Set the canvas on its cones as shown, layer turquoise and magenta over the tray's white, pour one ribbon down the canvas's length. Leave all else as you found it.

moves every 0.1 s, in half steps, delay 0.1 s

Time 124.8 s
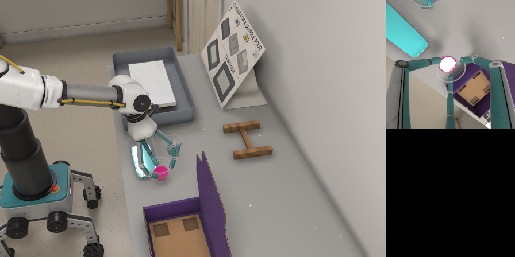C543 R470732466526596493549481415051t500468699i527516699m472516699e385622426

R451462620523546512500
R449484621523548512500
R451504618525548513500
R452520616525548513500
R454534608525544513500
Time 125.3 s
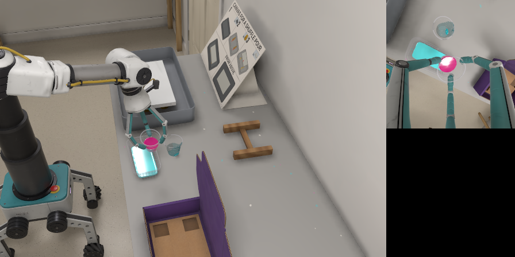C543 R461728489518598502521498402051t500468699i527516699m472516699e390623430

R457540598523542510500
R465540581519536508500
R471534561515528508500e514518518
R482522540510518505500e509512511
R490512521506510503500
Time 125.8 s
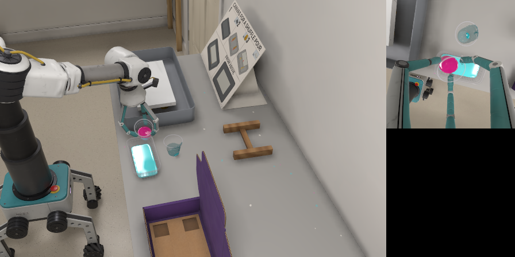C543 R454735506513599511496511401051t500468699i527516699m472516699e394628435

hold
hold
hold
hold
hold
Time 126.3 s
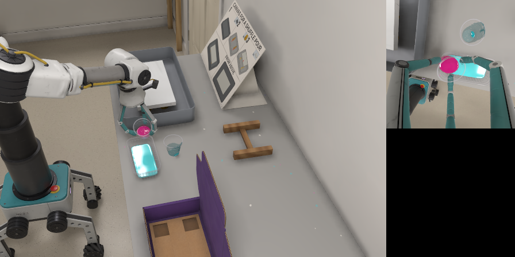C543 R453737508513598512493513401051t500468699i527516699m472516699e394628435

hold
hold
hold
hold
hold
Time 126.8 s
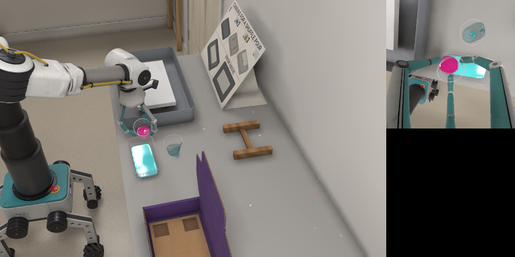C543 R453737507513598512493513401051t500468699i527516699m472516699e394628435

R496498496510500499500
R495498489520500498500
R494500479534500498500
R495500473545500497500
R495502467551500497500
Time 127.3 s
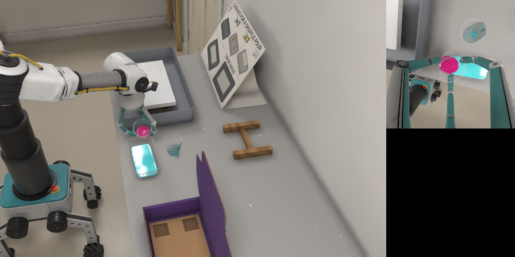C543 R453737507513597520493521402051t500468699i527516699m472516699e390629431

R498502466553502496500
R500502464553502496500
R500502464553502496500
R502500466551502495500
R501498472547502495500
